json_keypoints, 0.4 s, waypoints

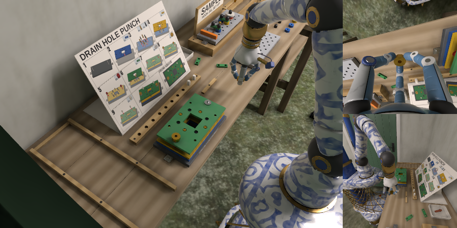R 405 -254 70, 0 0 -100, 68 73 0, 21, tips 0 -19 146, 16 9 146, -16 9 147. Base. Camera 166 562 768, 37 -56 -75, -82 -57 2
{"arm": {"points": [404.3, -253.4, 189.9, 390.6, -268.7, 69.9, 419.0, -238.5, 70.0], "thumb": [0.0, -19.2, 146.3], "index": [16.0, 9.0, 146.2], "middle": [-16.2, 9.0, 146.6]}, "base": [0.0, 0.0, 0.000]}

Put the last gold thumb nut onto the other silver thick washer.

{"arm": {"points": [424.1, -179.1, 224.2, 423.1, -192.6, 104.2, 424.8, -166.3, 104.1], "thumb": [0.0, -4.7, 139.2], "index": [-3.0, -1.0, 135.1], "middle": [3.3, -2.6, 135.1]}}
